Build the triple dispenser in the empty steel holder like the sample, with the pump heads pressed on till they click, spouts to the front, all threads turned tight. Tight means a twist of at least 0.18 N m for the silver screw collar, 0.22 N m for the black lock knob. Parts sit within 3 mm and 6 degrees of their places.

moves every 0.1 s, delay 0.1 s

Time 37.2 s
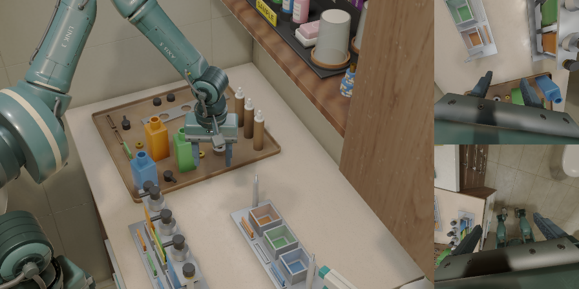C543 R448683343499600500437500422110e384638305 L496727476499600500400499504059e445620493

hold
hold
hold
hold
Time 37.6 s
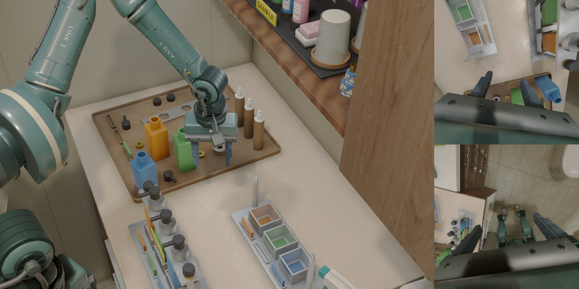C543 R447682344499600500437500422110e384638305 L496727477500600500400500504059e445620493

hold
hold
B500500505
B501499519
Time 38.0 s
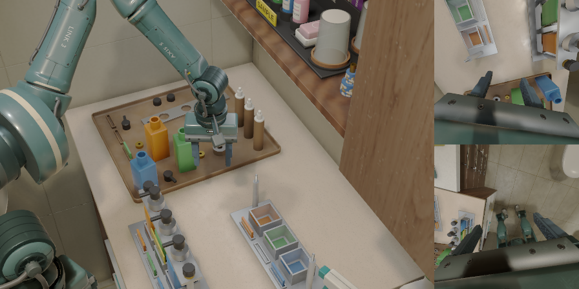C543 R447682344499600500437500422110e384638304 L496727477500600500400500504059e445620493

B502497538
B503495554
B503495562
B503495564
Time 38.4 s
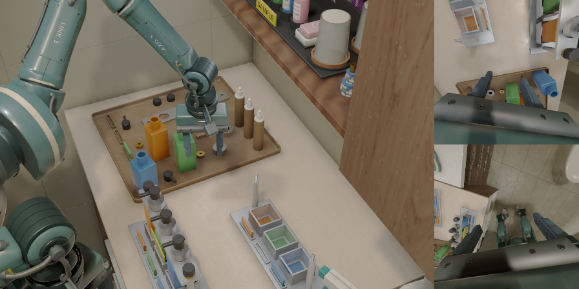C543 R453682350499600500445500417110e394638305 L489727487500600500400500495059e436620498

B503495559
B502496547
B502498530
hold
